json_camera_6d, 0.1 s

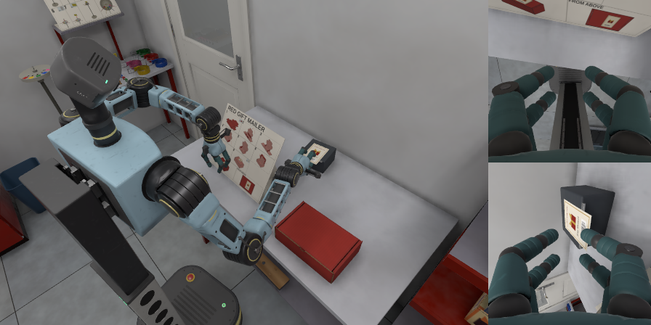R 261 -16 1217, 50 -29 81, -18 88 43, 25, tips 19 -21 131, 19 21 131, -19 21 131, -19 -21 131. L -104 8 1174, 8 71 70, 75 41 -51, 35, tips 19 26 132, 19 -26 131, -19 -26 131, -19 26 131. Base. Camera 991, -8 -71 -70
{"right": {"position": [0.261, -0.016, 1.217], "rotation": [0.845, 0.363, -0.392, -0.180, 0.884, 0.432], "gripper": 0.025, "thumb": [0.019, -0.021, 0.131], "index": [0.019, 0.021, 0.131], "middle": [-0.019, 0.021, 0.131], "ring": [-0.019, -0.021, 0.131]}, "left": {"position": [-0.104, 0.008, 1.174], "rotation": [0.651, -0.569, 0.502, 0.754, 0.413, -0.510], "gripper": 0.035, "thumb": [0.019, 0.026, 0.132], "index": [0.019, -0.026, 0.131], "middle": [-0.019, -0.026, 0.131], "ring": [-0.019, 0.026, 0.131]}, "base": [0.000, 0.000, 0.000]}

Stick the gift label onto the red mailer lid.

{"right": {"position": [0.262, 0.000, 1.258], "rotation": [0.842, 0.354, -0.406, -0.116, 0.855, 0.505], "gripper": 0.026, "thumb": [0.019, -0.021, 0.131], "index": [0.019, 0.021, 0.131], "middle": [-0.019, 0.021, 0.131], "ring": [-0.019, -0.021, 0.131]}, "left": {"position": [-0.105, 0.008, 1.175], "rotation": [0.651, -0.569, 0.502, 0.755, 0.414, -0.509], "gripper": 0.036, "thumb": [0.019, 0.026, 0.132], "index": [0.019, -0.026, 0.131], "middle": [-0.019, -0.026, 0.131], "ring": [-0.019, 0.026, 0.131]}, "base": [0.000, 0.000, 0.000]}
